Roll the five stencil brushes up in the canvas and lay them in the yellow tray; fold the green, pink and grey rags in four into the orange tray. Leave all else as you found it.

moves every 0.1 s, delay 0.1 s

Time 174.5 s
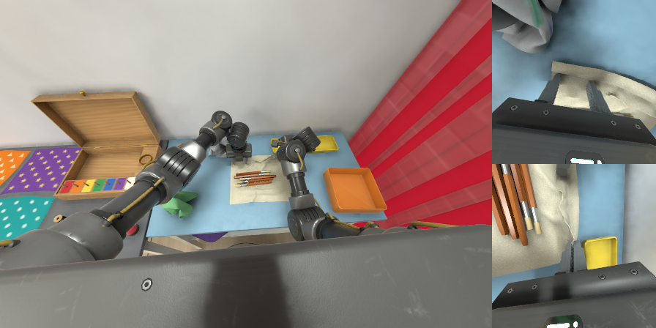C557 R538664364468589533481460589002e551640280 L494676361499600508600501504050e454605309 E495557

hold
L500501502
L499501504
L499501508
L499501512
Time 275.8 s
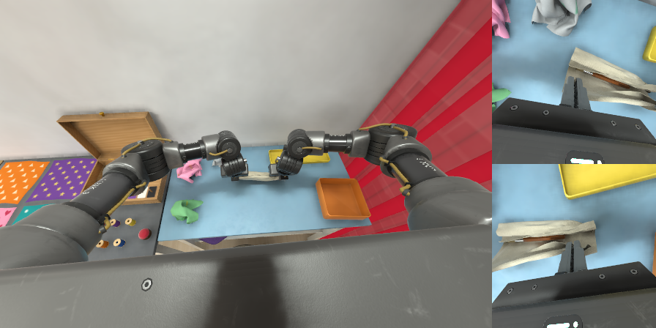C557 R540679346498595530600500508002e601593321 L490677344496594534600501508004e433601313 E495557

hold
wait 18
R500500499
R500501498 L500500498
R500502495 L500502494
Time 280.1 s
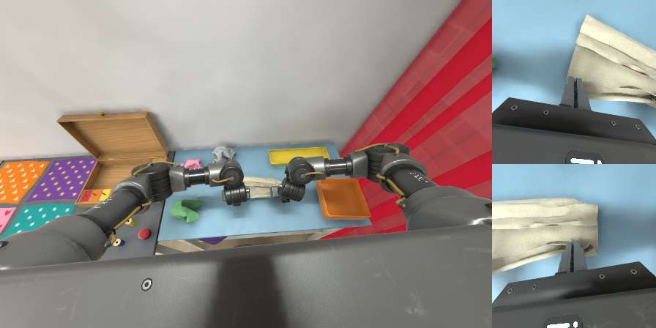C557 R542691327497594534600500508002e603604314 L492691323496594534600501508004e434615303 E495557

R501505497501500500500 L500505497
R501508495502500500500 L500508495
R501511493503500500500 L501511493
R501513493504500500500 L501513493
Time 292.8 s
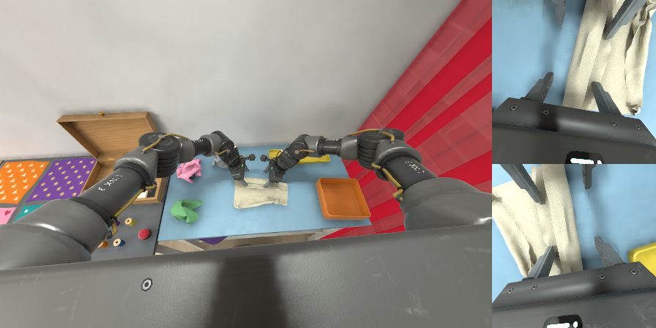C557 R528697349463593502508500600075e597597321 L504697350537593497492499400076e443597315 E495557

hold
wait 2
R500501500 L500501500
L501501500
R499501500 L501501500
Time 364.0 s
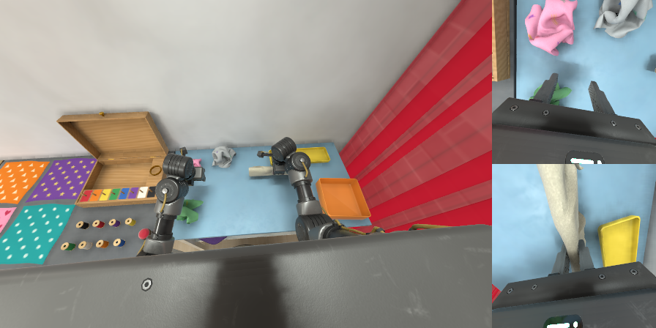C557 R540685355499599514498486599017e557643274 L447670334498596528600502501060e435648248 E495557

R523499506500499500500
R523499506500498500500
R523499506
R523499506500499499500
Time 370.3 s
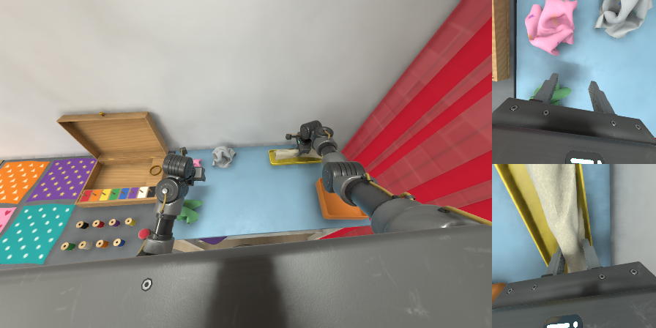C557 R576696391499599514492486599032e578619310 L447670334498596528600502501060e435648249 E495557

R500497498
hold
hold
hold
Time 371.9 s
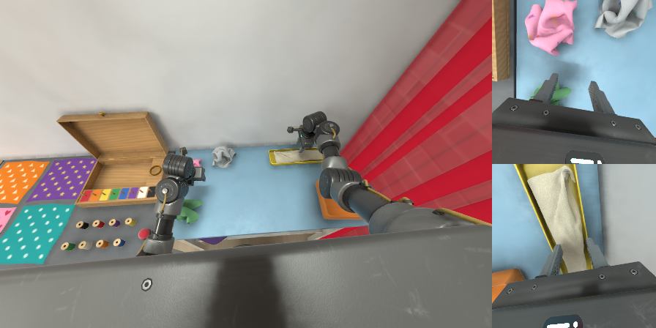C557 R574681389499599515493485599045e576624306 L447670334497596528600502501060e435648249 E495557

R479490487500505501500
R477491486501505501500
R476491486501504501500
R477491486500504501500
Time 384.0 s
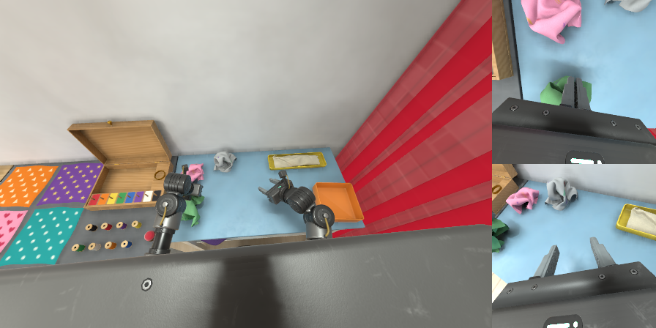C557 R525680333451565559577500564059e555648229 L442689327498596526599505491003e434649236 E495557

L512467507516500501500
L513467508515501501500
L515467509515501500500
L519467509515501500500
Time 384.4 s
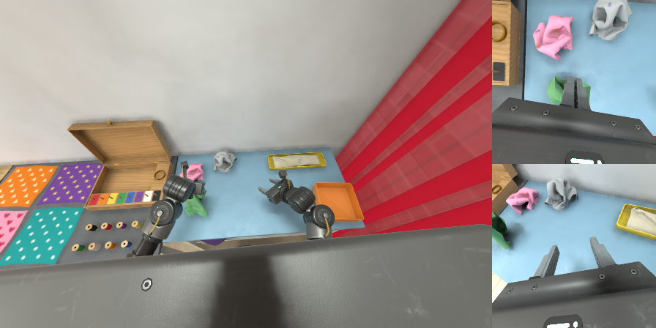C557 R525680333451564559577500564059e555648229 L447674329496588548599509492003e415646236 E495557

L519470509514501500500e430450573
L517473508513500500500e456447575
L519473507512500500500e481449572
L519471507513500501500e499453567
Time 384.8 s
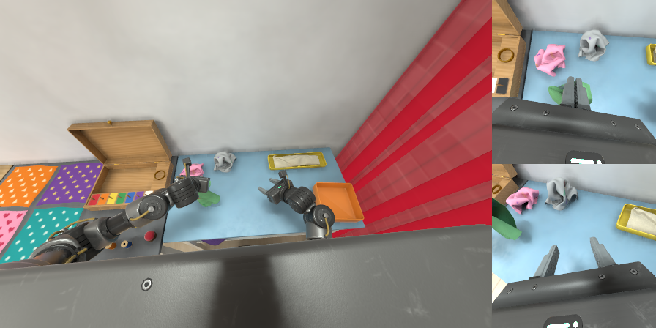C557 R525680333451565559577500564059e555648228 L454661333496575565599511494003e386626265 E495557

L519471507513500501500
L518468509515500502500
L517471509513500501500
L515474508512500501500
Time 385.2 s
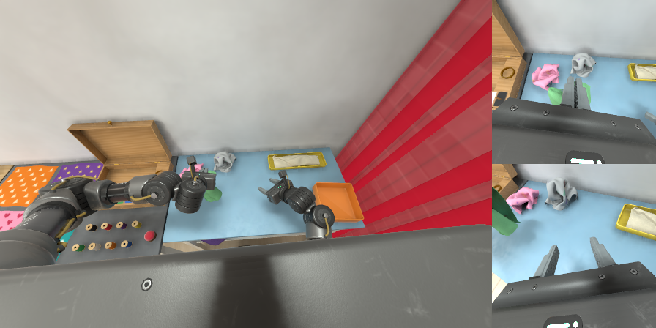C557 R525680333451565559577500564059e554648229 L461649336495561579599513497003e388609290 E495557

L511482505508500501500
L506489503505500501500
L502495501
hold
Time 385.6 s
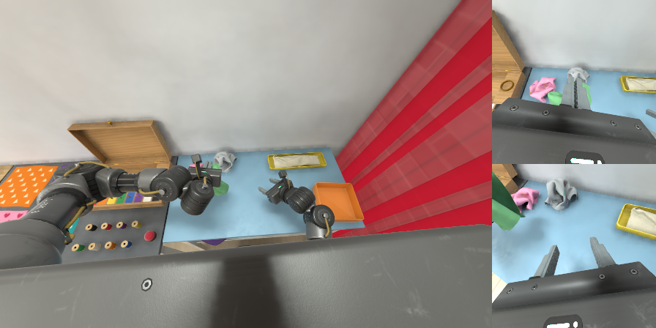C557 R525680333451565559577500564059e554648228 L466641338494551586599515498003e395605298 E495557

hold
hold
hold
hold
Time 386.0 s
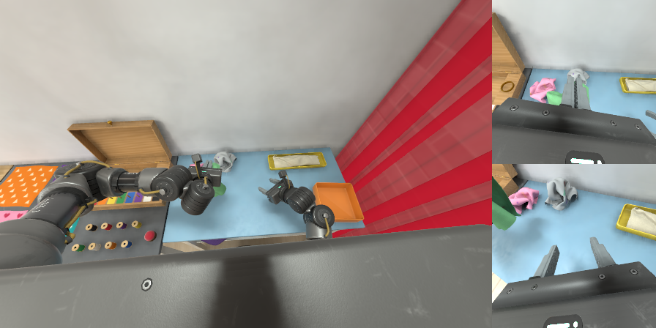C557 R525680333451565559577500564059e555648229 L466640338494550586599515498003e395605298 E495557

hold
hold
hold
hold
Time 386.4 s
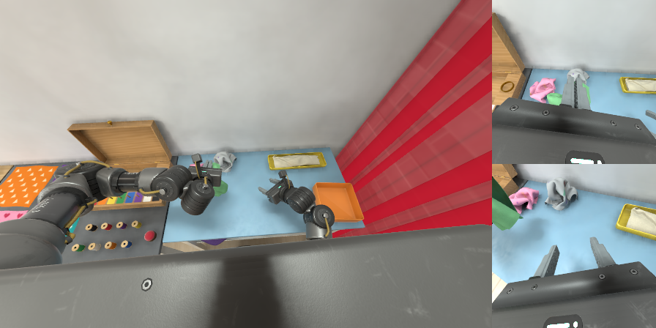C557 R525680333451565559577500564059e555648229 L466640338494550586599515498003e395605298 E495557

hold
hold
hold
hold
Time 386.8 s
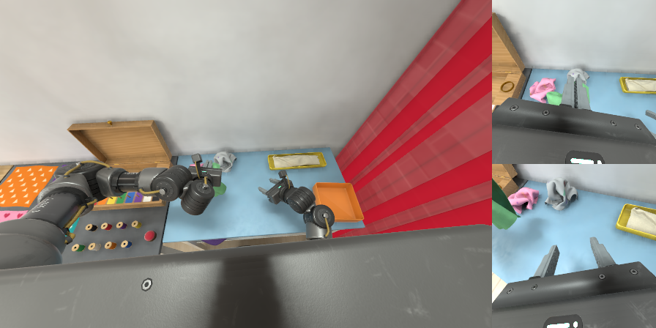C557 R525680333451565559577500564059e555648229 L466640338494550586599515498003e395605298 E495557

hold
hold
hold
hold
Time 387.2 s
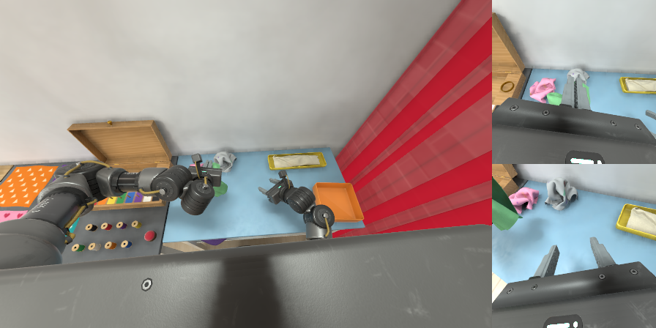C557 R525680333451565559577500564059e555648229 L466640338494550586599515498003e395605298 E495557

hold
hold
hold
hold
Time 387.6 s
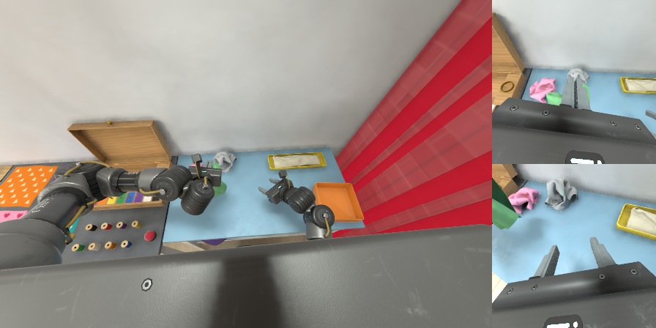C557 R525680333451565559577500564059e555648229 L466640338494550586599515498003e395605298 E495557

hold
hold
hold
hold
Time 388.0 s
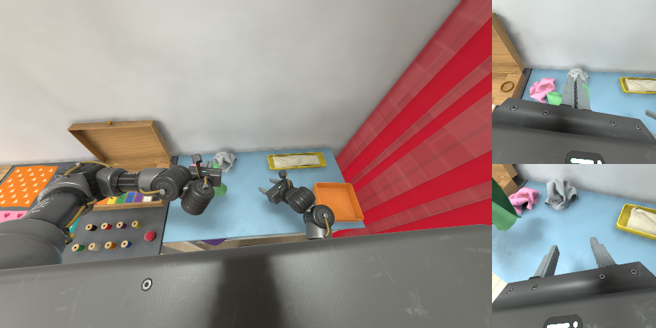C557 R525680333451565559577500564059e555648229 L466640338494550586599515498003e395605298 E495557

hold
hold
hold
hold
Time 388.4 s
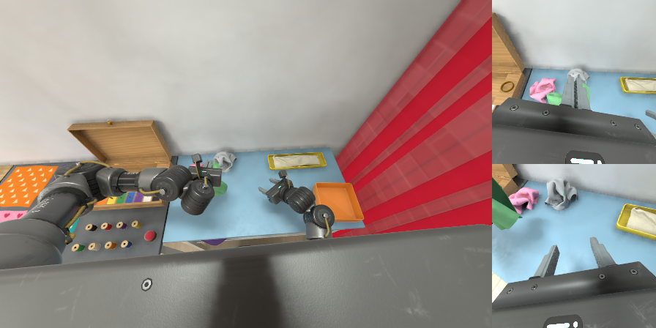C557 R525680333451565559577500564059e555648229 L466640338494550586599515498003e395605298 E495557

hold
hold
hold
hold
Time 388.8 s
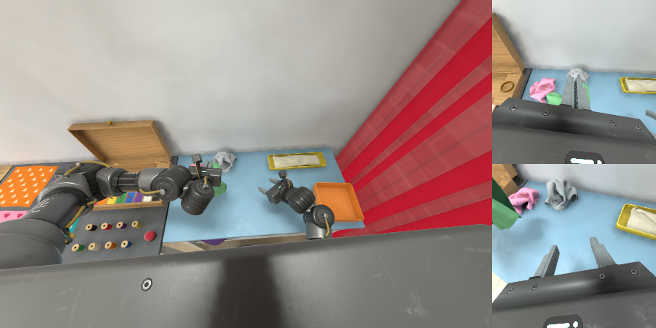C557 R525680333451565559577500564059e555648229 L466640338494550586599515498003e395605298 E495557

hold
hold
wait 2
L501500501
L502500501500502501500
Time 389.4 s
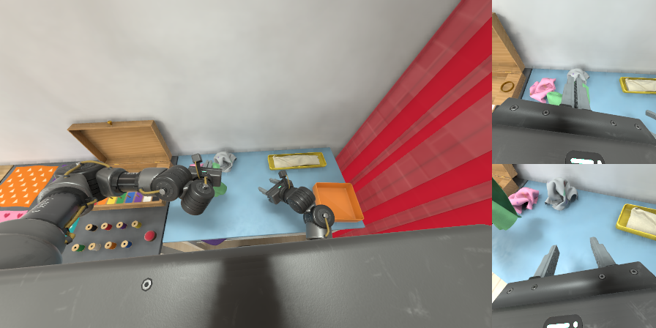C557 R525680333451565559577500564059e555648229 L466640338494550586599515498003e395605298 E495557

R498500499501499501500 L505499502499506502500
R497500499501498502500 L508499504499509503500
R496499498501497502500 L511499506499512503500
R495499498501497502500 L512500507498515504500
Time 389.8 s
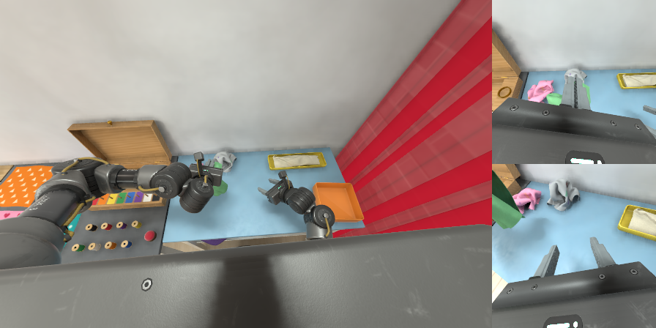C557 R524680333449563559576500565059e555648229 L469640339501551586598518489003e395603299 E495557

R493499497502495502500 L513499507497516505500
R492499496503494503497 L513500506497515505500
R493499496503495503500 L513500503498512503500
R495499498501497502500 L509500502499508502500
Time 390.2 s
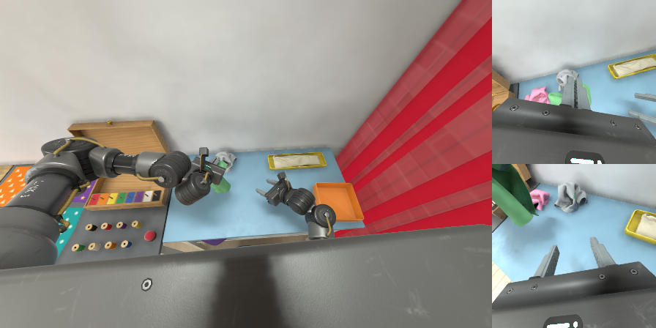C557 R521679331443559557571501570057e558648229 L475640342516553583592523467003e396591307 E495557

R496499498501498502500 L508502501498506501500e536445531
R496499498501498502500 L517505495497507500500e563427536
R497500498501498501500e500501501 L513505497498507501500e587412530
R499500499501498501500e500503502 L494500508500503504500e582417513
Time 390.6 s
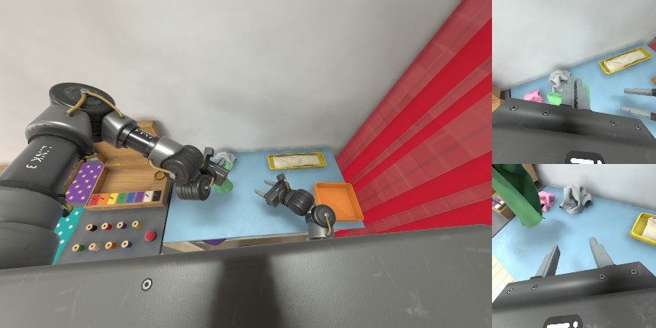C557 R519680330440557556569502573056e559648229 L481642341525555580587522457003e414567321 E495557

R499499499 L485495511e537450502
Le489488498
Le467510499
R497500500 Le469512498
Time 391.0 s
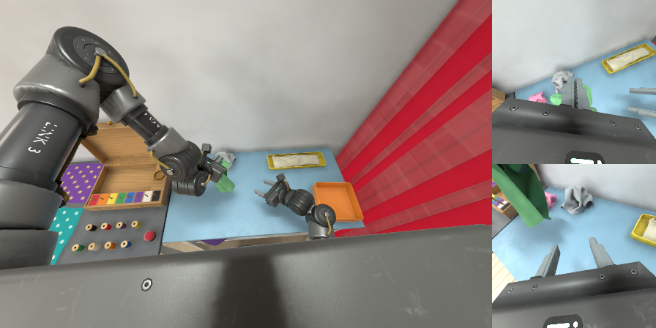C557 R518679330438556555568502574056e557648230 L476640344523556580586526456003e430545324 E495557

L502499499e473512498
Le477512496
Le479512496
Le481513496
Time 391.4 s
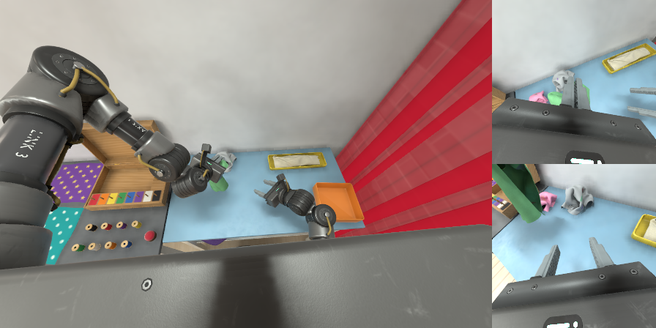C557 R518679330439556555568502574056e558648230 L476640344524556580586526456003e417551322 E495557

Le482515495
Re500499501 Le483518494
Le483521493
Le485522493
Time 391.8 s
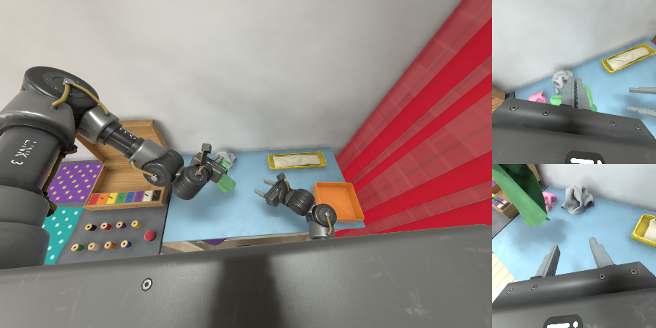C557 R519678330439556555568501574056e559649230 L476640343524556579586526456003e408559320 E495557

Le487523492
Le485528490
R497500499501498501500 L505499501500504501500e473536481
R494499498502496502500 L506499503500509502500e463536473
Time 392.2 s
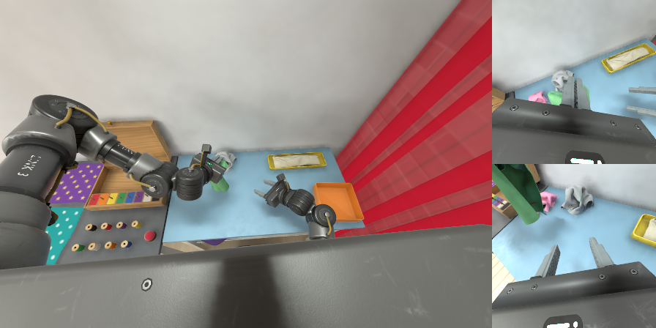C557 R518679330438556555567502574056e558648230 L477640343524556579586526456003e400570316 E495557

R492498496502495503497 L505498505500512503500e470517479
R490499495503494503500 L503499502500514504500e481497490
R490499495503493504500 L504499499499515504500
R490499495503493504500 L503499498500516504500
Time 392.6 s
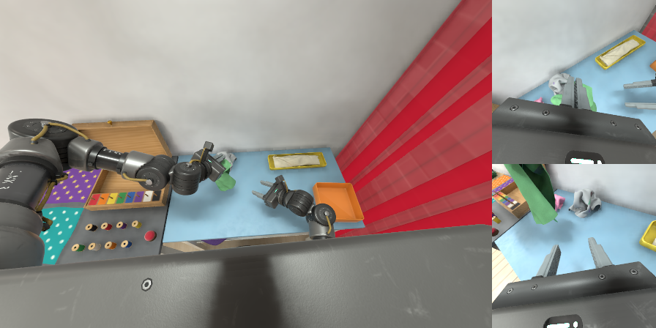C557 R515678329432551552561501579053e560649230 L479639344535557574575530441003e390578308 E495557

R490498494503493504500 L503498497500516504500
R490498494503493504500 L502498497500517504500
R490498494503493504497 L501498497500517504500
R490498495503493504500 L502498497500516504500
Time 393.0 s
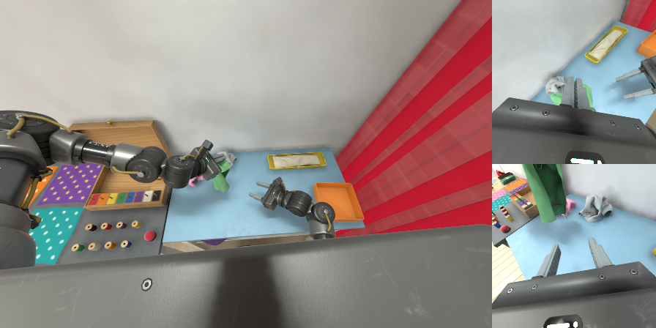C557 R511677326424545547553501585050e563649232 L480639343548559564558534426003e385572307 E495557

R491498495503494504500 L502498497500516504500
R492499496502495503500 L502498497500516504500e496483500
R494499496502495503500 L502498497500516503500
R495499497 L501498497500514503500
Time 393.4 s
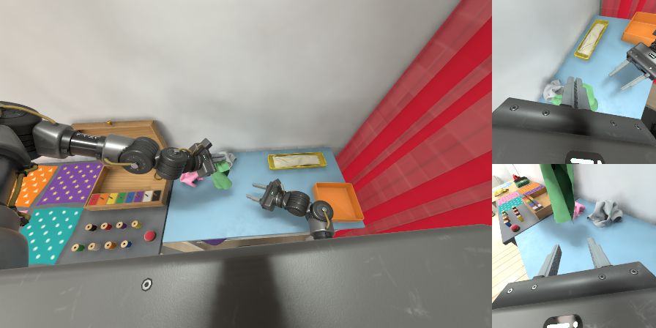C557 R507677324418539542546500589050e564649234 L481638342558562552537537415003e382566306 E495557

R497500498501498501500 L501498497501512503500
L501499498500507502500
L500500499500504501500
hold
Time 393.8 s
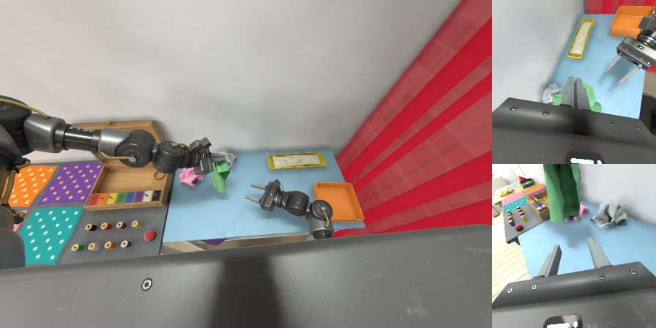C557 R506677324416538540543500590050e565649235 L482637341563564544523538410003e382562306 E495557

hold
hold
hold
hold
